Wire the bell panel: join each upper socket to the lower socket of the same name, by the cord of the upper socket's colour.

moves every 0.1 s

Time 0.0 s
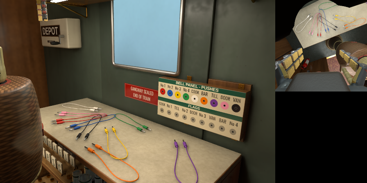C514 R385481523500600499544499410132e378379423

R499498498
R499500498
R499503498e500505504
R500508498e500511504
R500513498e500516504
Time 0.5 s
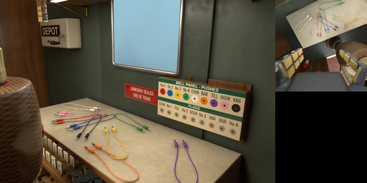C514 R385483523500600499544499410132e378380424

R500517498e500520504
R499521498e500522504
R499526498e500524505
R499526498e500524505
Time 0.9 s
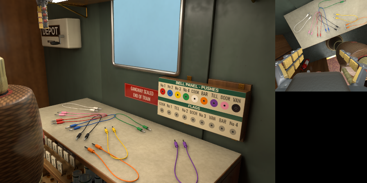C514 R385492523500600499544499410132e378389424

R499524498e500524505
R500520498e500523503
R500520498e500523504
R500521498e500523504
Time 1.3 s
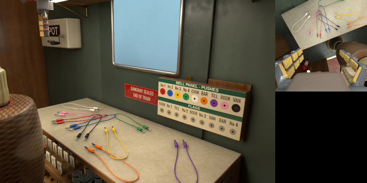C514 R385502523500600499544499410132e378398424

R499520498e500523504
R499521499e500523504
R499520499e500523504
R499521498e500523504
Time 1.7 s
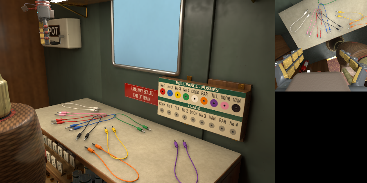C514 R385511523500600499544499410132e378407424

R499520498e500523503
R500521498e500523504
R500520498e500523504
R500521498e500523504
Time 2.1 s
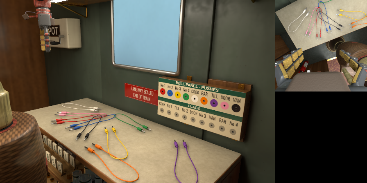C514 R385520523500600499544499410132e378416424

R499520498e500523503
R499520498e500523504
R499520499e500522504
R500520499e500522504
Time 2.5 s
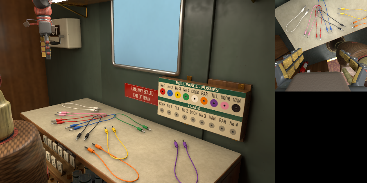C514 R385529523500600499544499410132e378425424

R500519499e500522503
R500519498e500522503
R499520498e500522503
R499520498e500522503
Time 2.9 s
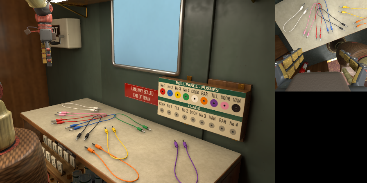C514 R385537523500600499544499410132e378433424

R499520498e500522503
R500518499e500522503
R500515499e500522502
R499510499e500517502
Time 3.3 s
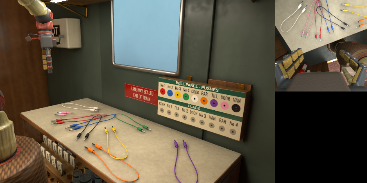C514 R385545523500600499544499410132e378442424

R499504498e500509502
hold
hold
hold
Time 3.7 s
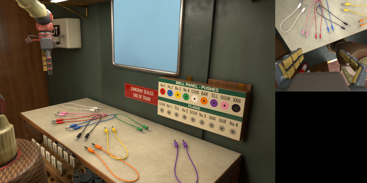C514 R385547523500600499544499410132e378444424

hold
hold
R500496498501500498460
R501493496502500496460
R505492492503498495460
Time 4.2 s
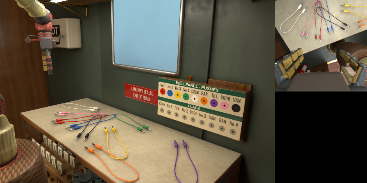C514 R385546523503600500544499410132e378444422

R511494486503496495500
R523502479503493496500
R535510473502491496500
R548519468502489495460
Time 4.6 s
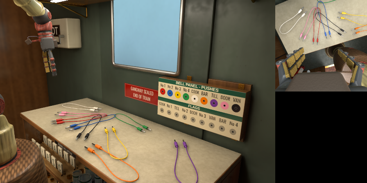C514 R393547516508600505552500415119e378443413

R555522467503487495460
R559523468503487495460
R560523470503487495460
R562522473503487495460
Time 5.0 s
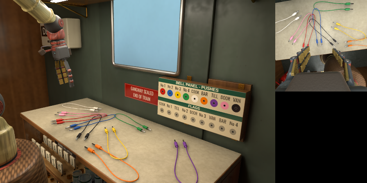C514 R416556504511599511566500425083e377444406

R564522474503487495460
R566519476503487496460
R567519477501487497463
R568518479500487498500
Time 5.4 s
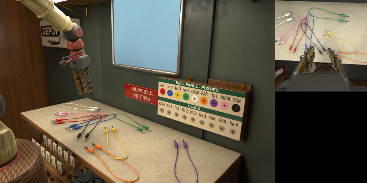C514 R442565495512598517579501439046e379445410

R568518480499487498500
R569517481500488498500
R569516482500488498500
R570515483500488498500
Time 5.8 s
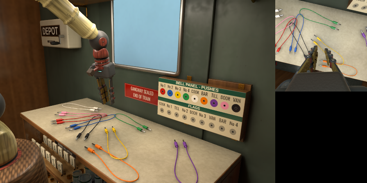C514 R469573487508598519589501454028e394447420

R570515484500487498500
R570516484500488498500
R570516485500488499500
R570516487500488499500
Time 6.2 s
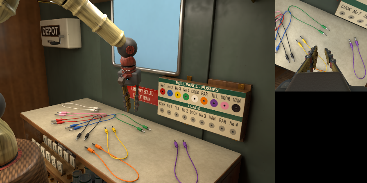C514 R497579482505598520595501470028e415454427

R569517487500488499500
R568519488500488498500
R564520489500489498500
R554521491500491498500
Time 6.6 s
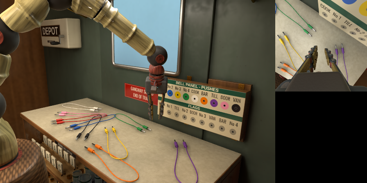C514 R524587477502598521599501486028e437466430

R542520493500493498500
R527517496500495499500
R515513498
R506509500
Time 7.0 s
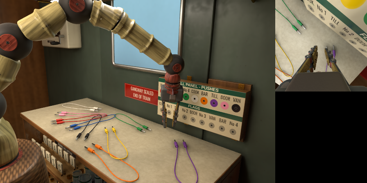C514 R537595475500598521600501494028e449475431

R502506500
R500502500500500499500
hold
R499499499
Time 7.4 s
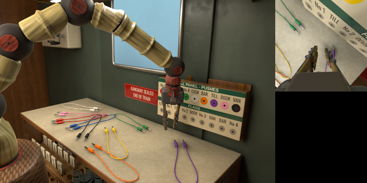C514 R538597475501598521600500494028e450476432

hold
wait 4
R499497499
hold
R498497499
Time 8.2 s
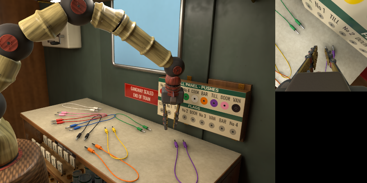C514 R538597475501598521600500494028e449476431

hold
hold
hold
B502497500
B506486500
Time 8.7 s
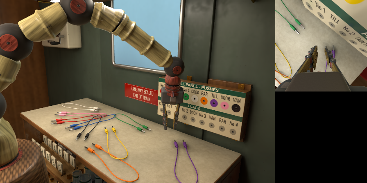C514 R538596475501598521600500494028e450476431

B513472500
B519460500
B521457500
B517463500
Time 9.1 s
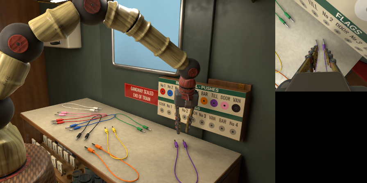C514 R552597464501598521600501494028e462476422

B511477500
hold
hold
hold
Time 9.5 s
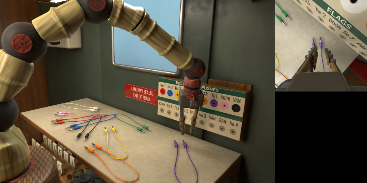C514 R554596462501598521600500494028e466475418

hold
hold
hold
hold
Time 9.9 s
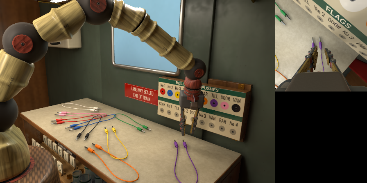C514 R555597462501598521600500494028e467476418

hold
hold
hold
R500502501500498500500
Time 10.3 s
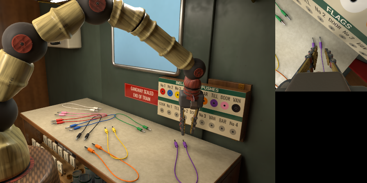C514 R554597462501598521600500494028e466476418

R500507503500496500500
R500517504500495500500
R499526503500496500500
R499531501
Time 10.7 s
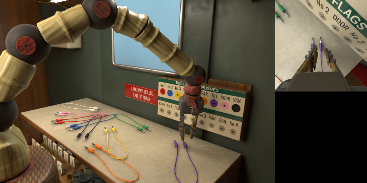C514 R554605463499598521600501500028e469480420

R499528500
R499523499
R499517499
R499510499
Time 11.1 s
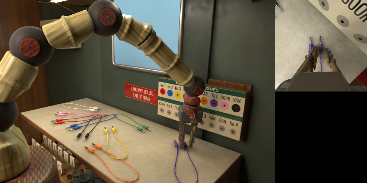C514 R555614463500598521600500500028e473485421

R499504499
hold
R499501500500500499472
hold
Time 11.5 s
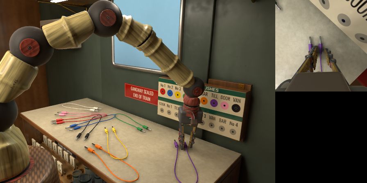C514 R554615463500598521600500500028e473485421

hold
hold
hold
hold
